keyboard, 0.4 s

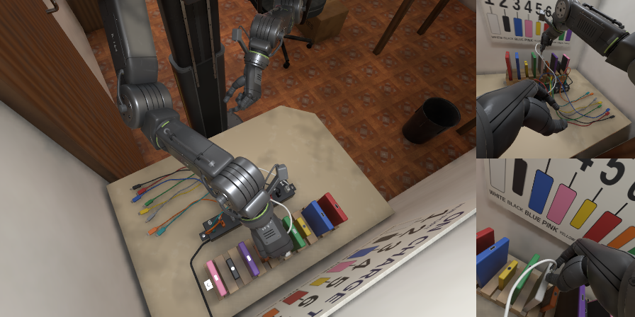R 98 566 79, 23 97 10, 45 -2 -89, 0, tips 14 30 104, 14 48 106, 5 38 53, -8 36 47, -18 35 43. L -17 555 423, -71 66 -25, -42 -10 90, 11, tips 13 -23 105, 13 -56 105, 6 -36 62, -9 -34 56, -18 -33 50. Base. Camera 759, 1 90 43, 100 -1 0

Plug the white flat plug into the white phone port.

R> a1 f3 q1 thumb 0 3 -3 index 1 -3 -4
